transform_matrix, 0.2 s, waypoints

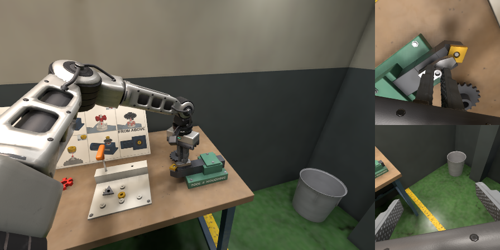R 165 -330 426, 85 23 -47, 32 -94 12, 110. L 502 361 107, 1 0 -100, -8 100 0, 12. Base. Head 36 26. Camera 114 55 496, 72 53 -44, 59 -81 0
right matrix: 0.415 0.320 0.852 0.165 0.251 -0.940 0.231 -0.330 0.874 0.118 -0.471 0.426; gripper: 0.110
left matrix: -0.997 -0.083 0.006 0.502 -0.083 0.997 0.004 0.361 -0.007 0.004 -1.000 0.107; gripper: 0.012
base: 0.000 0.000 0.000
head: 0.634 0.459

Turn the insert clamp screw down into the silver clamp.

right matrix: 0.417 0.309 0.855 0.164 0.247 -0.944 0.221 -0.331 0.875 0.119 -0.470 0.426
left matrix: -0.996 -0.086 0.003 0.501 -0.086 0.996 0.002 0.361 -0.003 0.002 -1.000 0.106; gripper: 0.016
